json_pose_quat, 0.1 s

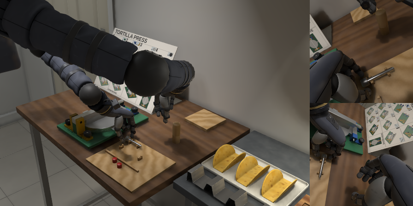R 510 -251 130, 0 0 -100, 34 94 0, 31, tips 15 23 124, 21 70 126, 4 70 126, -13 70 122, -28 72 109. L 434 -147 26, 1 -21 -98, -100 -8 0, 15, tips 15 -26 125, 15 -68 125, 6 -44 74, -10 -40 66, -21 -39 59. Base. Camera -185 -988 699, 59 66 -46, 75 -66 0
{"right": {"position": [0.510, -0.251, 0.130], "rotation": [0.000, 0.174, 0.985, -0.001], "gripper": 0.031, "thumb": [0.015, 0.023, 0.124], "index": [0.021, 0.070, 0.126], "middle": [0.004, 0.070, 0.126], "ring": [-0.013, 0.070, 0.122], "little": [-0.028, 0.072, 0.109]}, "left": {"position": [0.434, -0.147, 0.026], "rotation": [0.072, 0.730, -0.676, 0.076], "gripper": 0.015, "thumb": [0.015, -0.026, 0.125], "index": [0.015, -0.068, 0.125], "middle": [0.006, -0.044, 0.074], "ring": [-0.010, -0.040, 0.066], "little": [-0.021, -0.039, 0.059]}, "base": [0.000, 0.000, 0.000]}

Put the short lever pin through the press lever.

{"right": {"position": [0.509, -0.251, 0.130], "gripper": 0.032, "thumb": [0.016, 0.023, 0.124], "index": [0.021, 0.071, 0.126], "middle": [0.004, 0.071, 0.126]}, "left": {"position": [0.434, -0.146, 0.026], "gripper": 0.010, "thumb": [0.015, -0.032, 0.125], "index": [0.015, -0.063, 0.125], "ring": [-0.010, -0.040, 0.067]}}
